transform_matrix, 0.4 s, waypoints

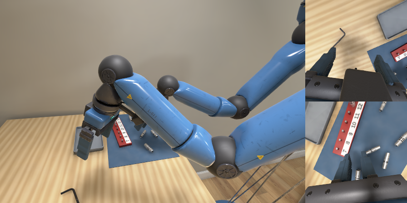R 610 73 81, 44 -3 -90, -24 -97 -9, 25. L 637 314 154, 29 5 -96, 9 -100 -3, 94. Camera 363 607 470, 32 -85 -42, -92 -39 8
right matrix: 0.864 -0.238 0.443 0.610 -0.251 -0.967 -0.030 0.073 0.436 -0.086 -0.896 0.081; gripper: 0.025
left matrix: 0.952 0.093 0.291 0.637 0.081 -0.995 0.052 0.314 0.295 -0.026 -0.955 0.154; gripper: 0.094

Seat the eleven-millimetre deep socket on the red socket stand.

right matrix: 0.904 -0.427 0.019 0.566 -0.426 -0.904 -0.043 0.099 0.035 0.031 -0.999 0.054
left matrix: 0.952 0.093 0.291 0.637 0.081 -0.995 0.052 0.314 0.294 -0.026 -0.955 0.154
